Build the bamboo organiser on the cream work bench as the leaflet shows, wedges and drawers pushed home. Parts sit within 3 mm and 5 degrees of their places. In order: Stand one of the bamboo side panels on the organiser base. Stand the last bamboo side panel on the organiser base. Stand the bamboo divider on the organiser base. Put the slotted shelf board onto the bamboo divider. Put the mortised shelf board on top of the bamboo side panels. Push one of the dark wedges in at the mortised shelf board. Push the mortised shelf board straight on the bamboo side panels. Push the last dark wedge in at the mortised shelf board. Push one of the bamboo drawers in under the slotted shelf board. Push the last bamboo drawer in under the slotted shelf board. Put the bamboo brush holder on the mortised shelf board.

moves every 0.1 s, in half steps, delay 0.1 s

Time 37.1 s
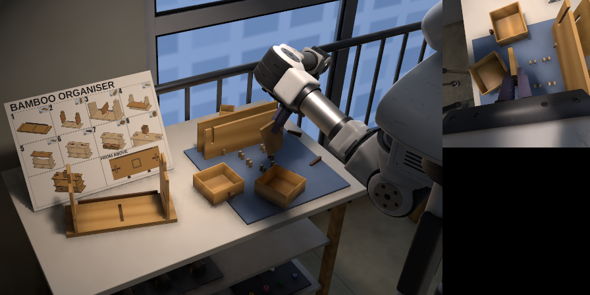C535 R544735603444577468450500587007e540654547

R503542503482500530500e558534551
R503536501485500527500
R500528500489500521500
R500516500494500513500
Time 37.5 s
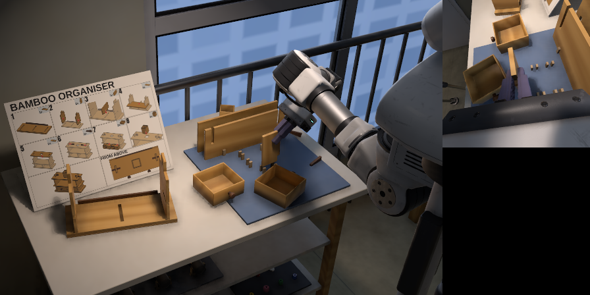C535 R544742603431561461450499587007e550662556

hold
hold
hold
R500510500
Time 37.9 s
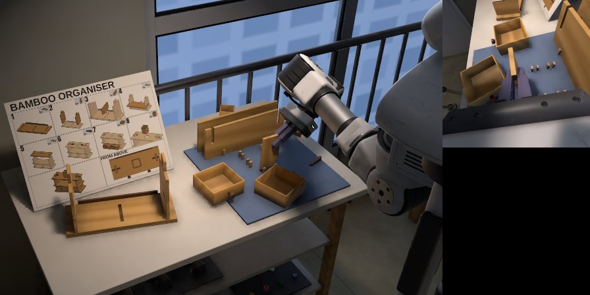C535 R544744603429558460450499587007e551663557

R500522500
R500524500
R500516500
R500508500
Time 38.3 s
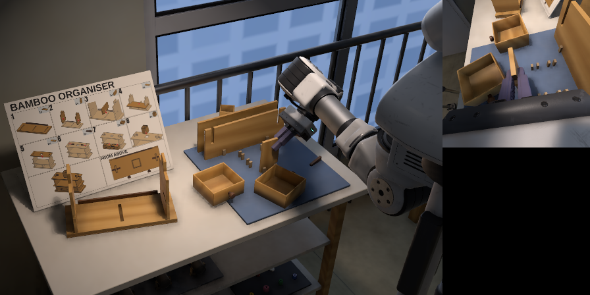C535 R544747603429558460450499586007e552666558

hold
hold
R500506500499500498514
R500506500499500498510
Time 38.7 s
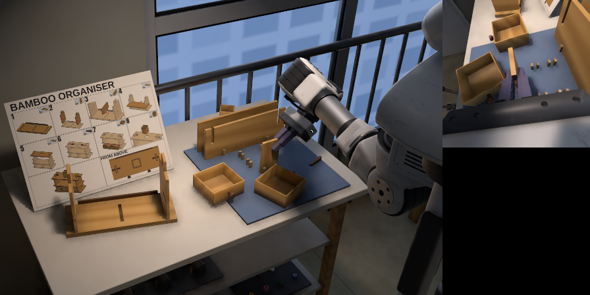C535 R544747603429558459450499586007e552666558

hold
hold
hold
hold
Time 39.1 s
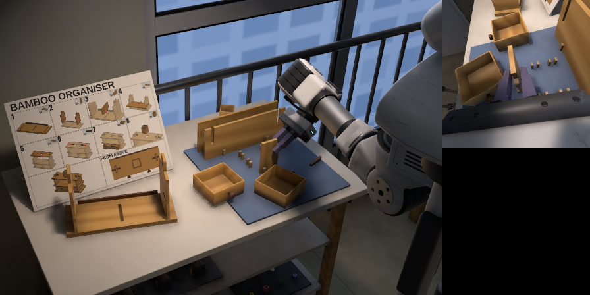C535 R544748603429558459450500586017e552666558

R500498500504500494500
R498500501511500483500
R497498499515500473500
R499498498518500470500
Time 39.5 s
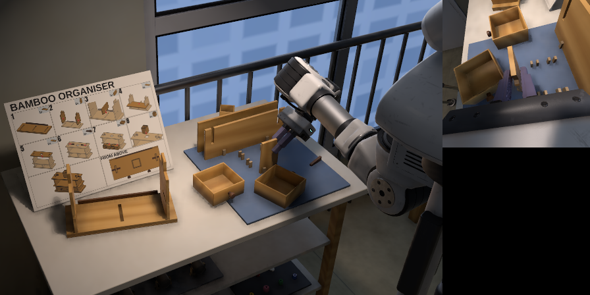C535 R544748603437568464450500586017e546663554

R500498500520500467500
R500500500520500467500
R498500501520500467500
R500498500520500467500
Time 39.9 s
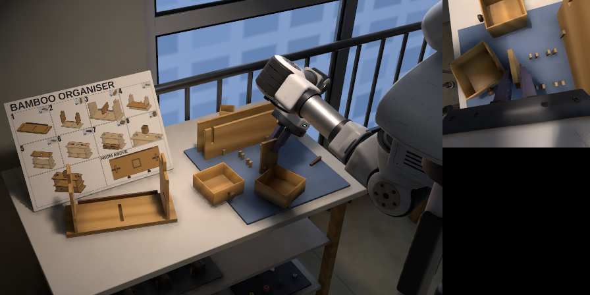C535 R544748603456586475450500586017e534658544

R500498500520500467500
R500500500520500467500
R500502500520500467500
R498502501518500468500
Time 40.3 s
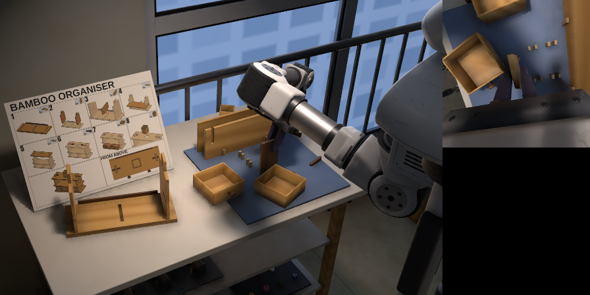C535 R544748603482598490450500586017e523658532

R498500501518500468500
R499500498520500467500
R499500498520500467500
R500500500520500467500
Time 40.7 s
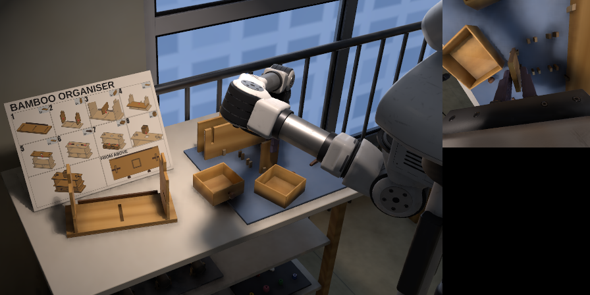C535 R544747603503600501450500587017e514663519

R500500500520500469500
R500502500520500469500
R499502498518500468500
R497500499518500468500
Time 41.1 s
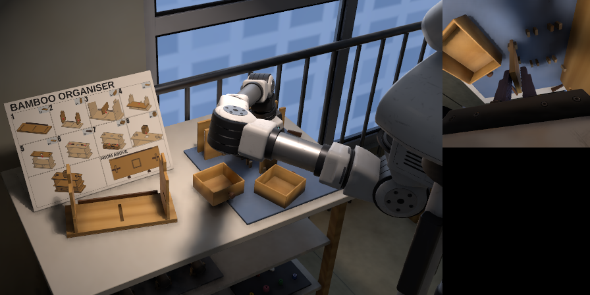C535 R544747603530594517450500587017e508673507

R498500501520500467500
R498500501520500467500
R500500500518500470500
R499500498517500472500
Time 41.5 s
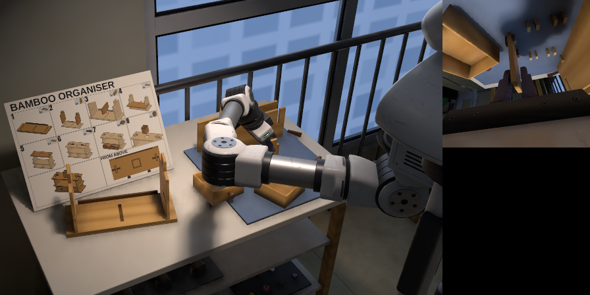C535 R544747603549583528450501587017e505686497

R497500499513500478500
hold
hold
hold
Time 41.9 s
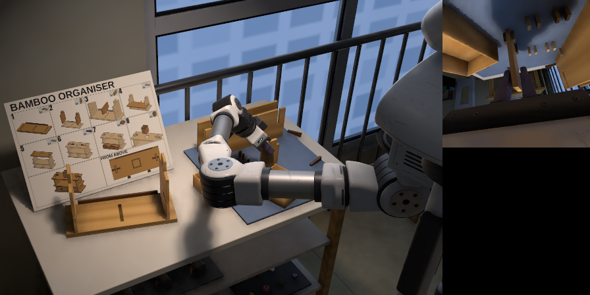C535 R543747603556576532450501587017e506692494

R500500500500500500483
hold
hold
hold
hold
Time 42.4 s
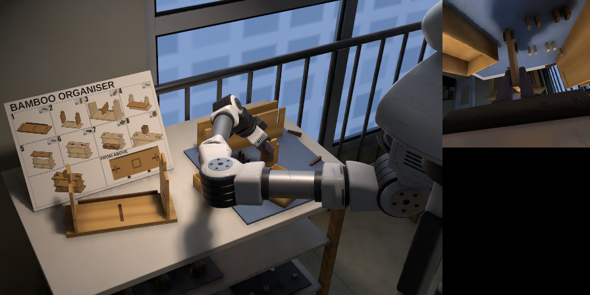C535 R543747603557576532450501587007e506692494

hold
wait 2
R502484499
R502464499
R498442501506504504500
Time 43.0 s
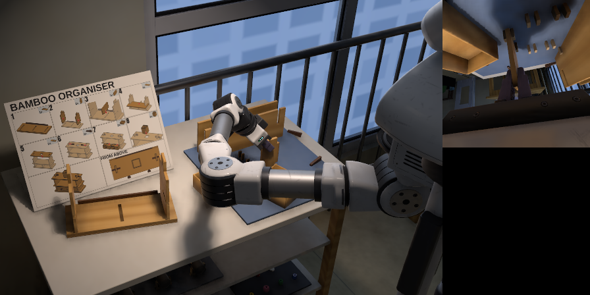C535 R543742603556576532450500587007e505690494

R497428499512508510500
R492414497517514517500
R485406495522518519500e495462476
R479406491522518519500e496464472
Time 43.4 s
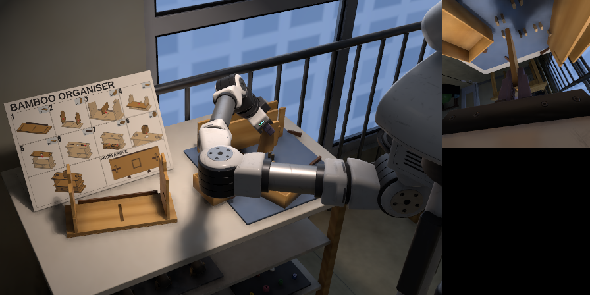C535 R542725602551578537459484590007e504681490

R471410485523518521500e497462469
R464414479522518524500e498466467
R454416475522518524500
R445426467519518523500
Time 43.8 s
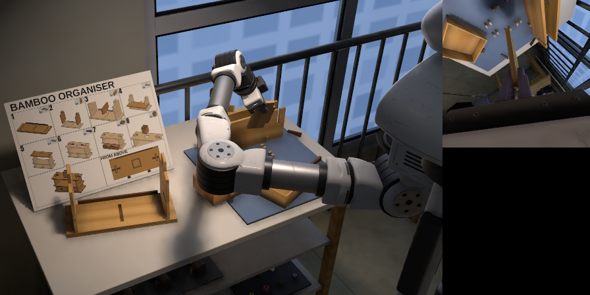C535 R532704597542579545479461589007e503674482

R439436463519518523500
R431448460518518525500
R425458454519518527500
R420470451518518525500
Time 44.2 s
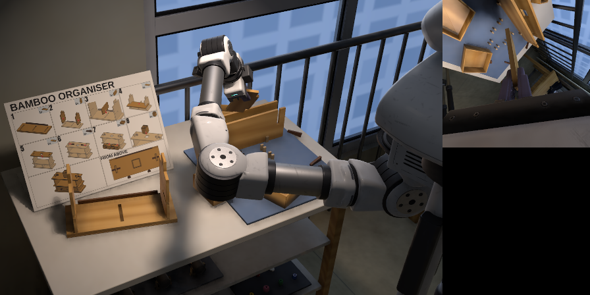C535 R517694588534579551500446584007e504671472

R417480450516518526500
R417492450515518529500
R416500448515518529500
R416508448514518527500
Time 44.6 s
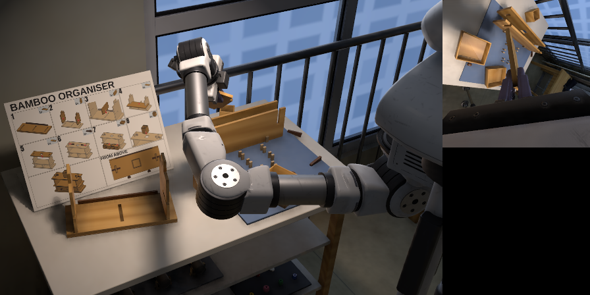C535 R498692577525578557523438575007e505674461

R416516448513518529500
R419524449513518529500
R420530451511518530500
R422538452511518530500e511546472
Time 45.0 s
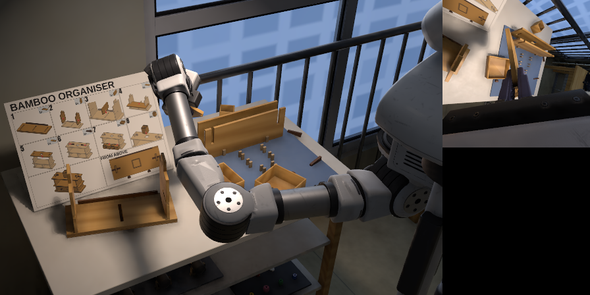C535 R482697568517577561543438566007e507681453

R423544454511516530500
R425548455510516533500
R430552456508516533500
R433558459508516531500
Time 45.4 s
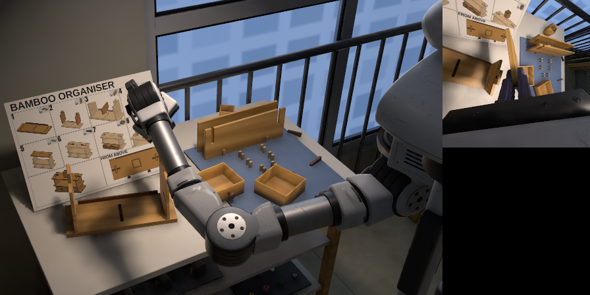C535 R464709557506575566567448553007e510691448

R436566460508516531500
R442570464506516532500
R445572467506516534500
R450578470505516535500
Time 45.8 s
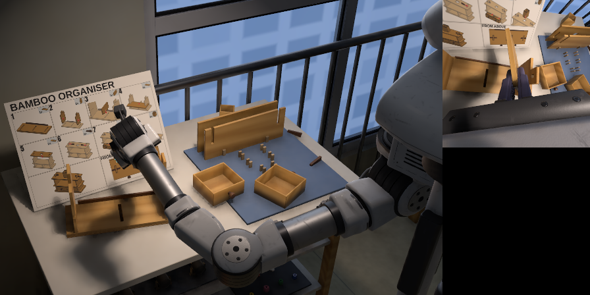C535 R451724550497571570584463541007e513701444

R456584474504514533500
R462586478504514533500
R470588483502514533500
R479588489501514532500
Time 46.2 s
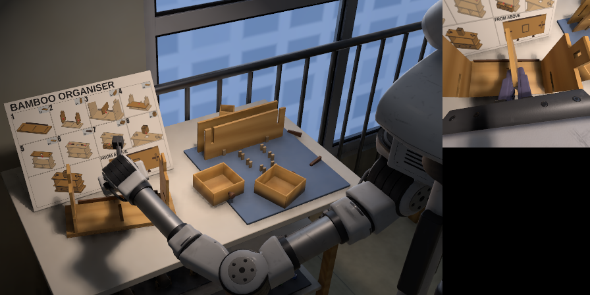C535 R444741546489568573593482531007e518713443

R484580491501512530500
R490562495500508523500
R495540498501504515500
R500520500500502506500
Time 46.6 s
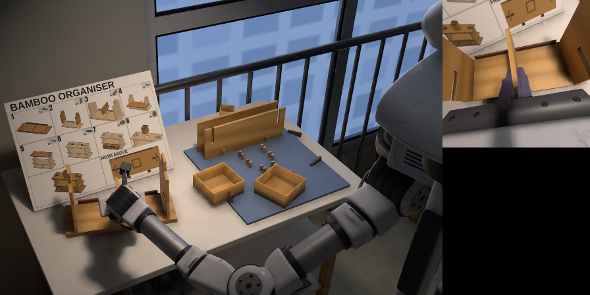C535 R442755545482564574597498525007e522721444

R500506500
hold
hold
R499504498501500502500
R499508498501502502500
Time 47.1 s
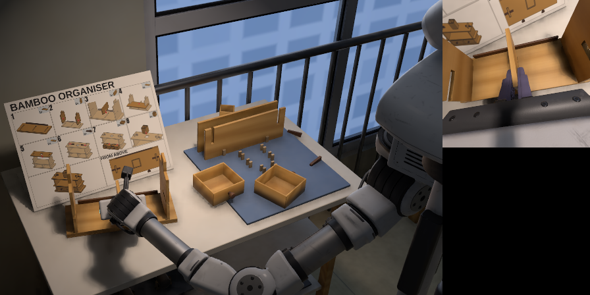C535 R442755545482564574597499525007e523722444

R501510497
R500508500
R500510500
R500510500
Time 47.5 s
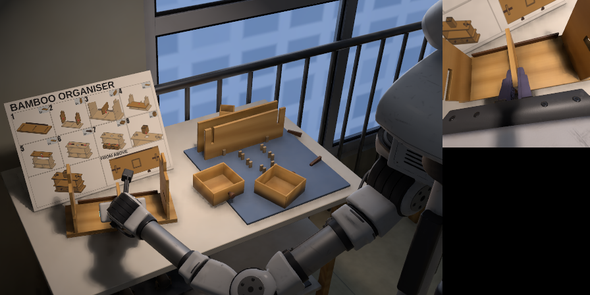C535 R441757545482564575597500524007e523723444

hold
hold
hold
R500504500
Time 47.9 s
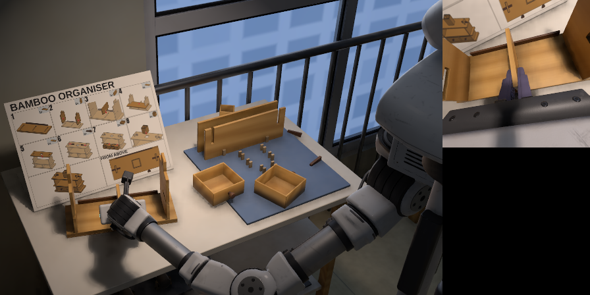C535 R441758545482564575597500524007e523723444

R500508500
R500510500
R500508500
hold
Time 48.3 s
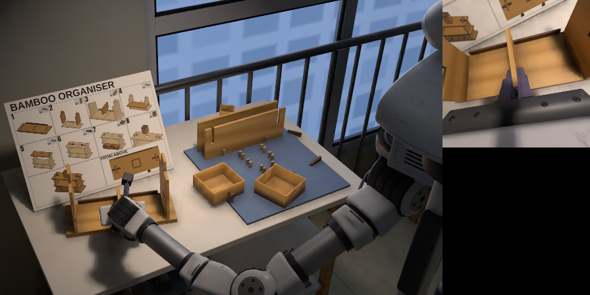C535 R441760545482564575597500524007e523723445

hold
R500506500500500500515
hold
hold
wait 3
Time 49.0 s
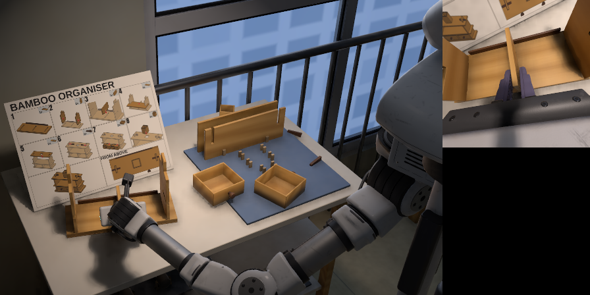C535 R441760545482564575597500524022e524724445

R500494496
R504486488
R506474476
R509464462
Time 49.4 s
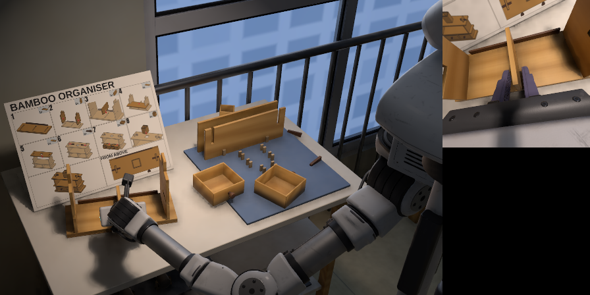C535 R442757542482564575597500524022e524723442

R510462458
R510470464
R507482478
R503492490
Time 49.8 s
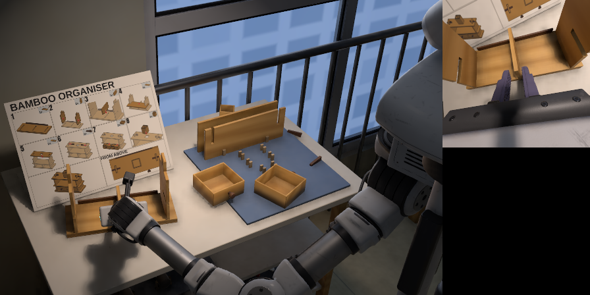C535 R444751535482564575597500524022e527721436

hold
hold
hold
R501484508498506501504
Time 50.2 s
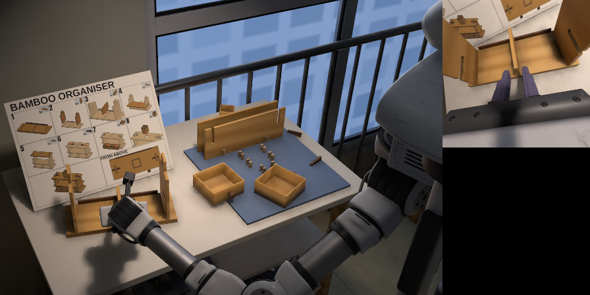C535 R444751534482564575597500524022e527721436

R504466518496512501500
R510446533492518501500
R516434547490524502500
R521430562490528502500
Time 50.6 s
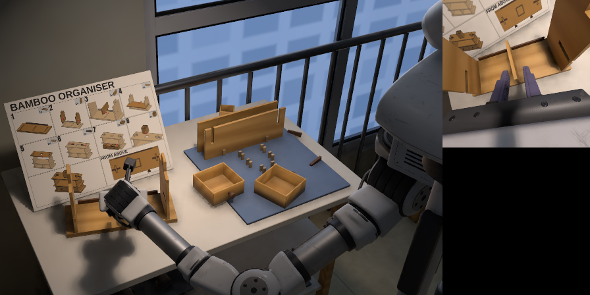C535 R447738543493568573600502508026e520713440

R526434574490530502500
R529438581492532501500
R533444586492534501500
R538452588494534500500
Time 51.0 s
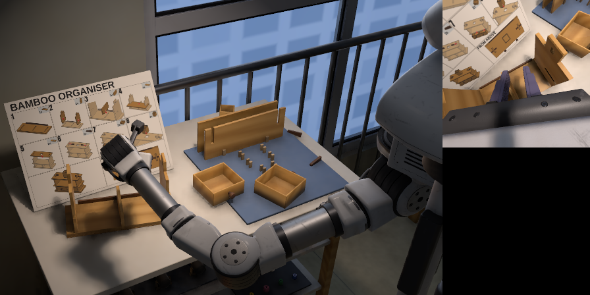C535 R453727558507573568599503487026e510701453

R540458590494532500500
R543464591496532500500
R547470591496532500500
R552482592498532501500
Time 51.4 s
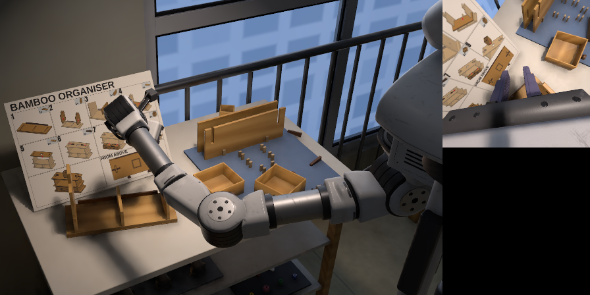C535 R463719577523575562593502463026e505693472

R556490592500534500500
R559500589499534498500
R563510587499532498500
R567522582499532498500
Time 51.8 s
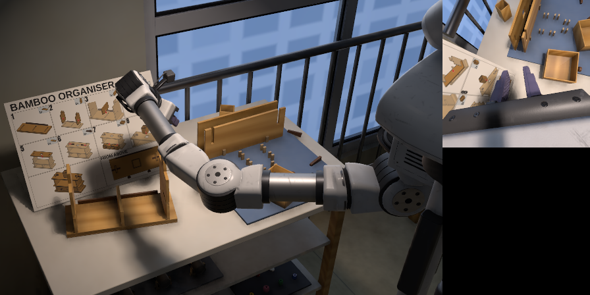C535 R478719599540575552579500438026e505689493

R569532576501532497500
R570544567503532497500
R571552559502532495500
R566554550504530494500
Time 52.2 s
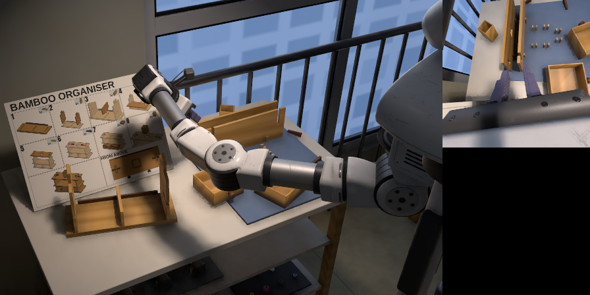C535 R492727611553573543563499423026e510692511

R558552540505526496500
R542542527503520497500
R527526515501514497500
R514514508
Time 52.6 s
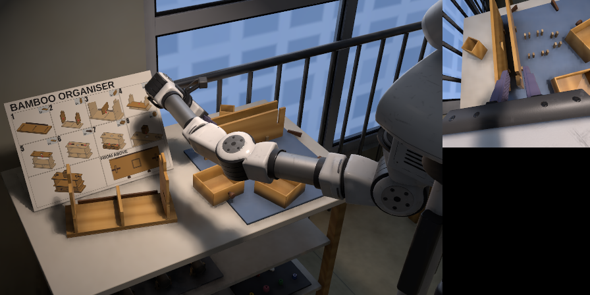C535 R501736618561571535550500414026e516694522

hold
hold
hold
R508508505
R517518511
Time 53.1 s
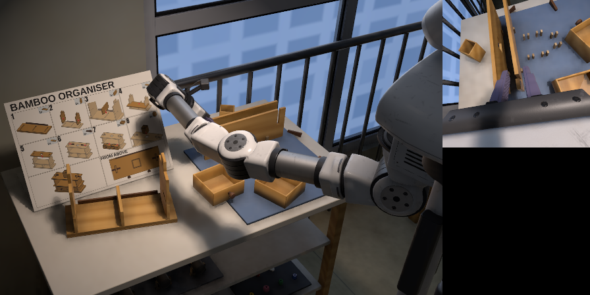C535 R502737618561571535550500413026e516695522

R523526515
R523528517
R525528516
R525528514
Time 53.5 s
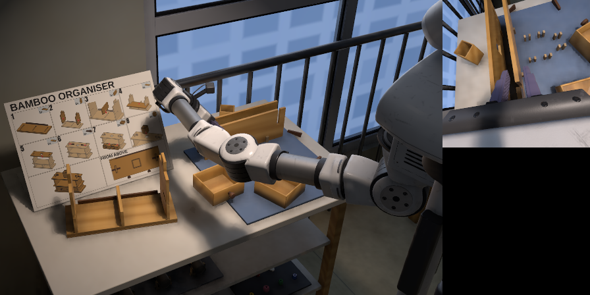C535 R507742621562571535550500413026e518699523

R519526512
R516520509
R510510505
hold
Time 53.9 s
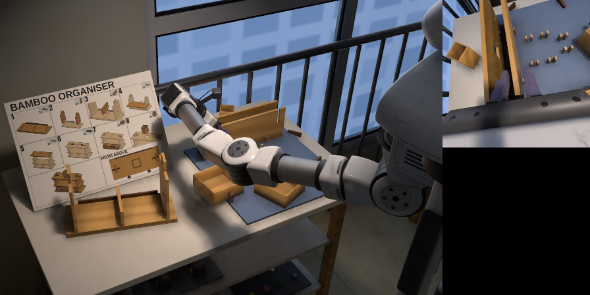C535 R511747624562571535550500413026e519701523

R500500500
R500500500500500500474
hold
hold
hold
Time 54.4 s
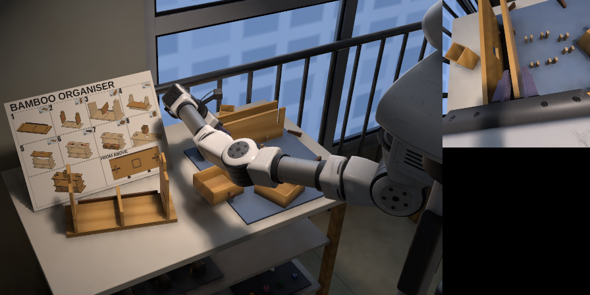C535 R511747624561571535550500413008e519701524

hold
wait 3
R500482500
R500462500500500504500
R507444502499502515500
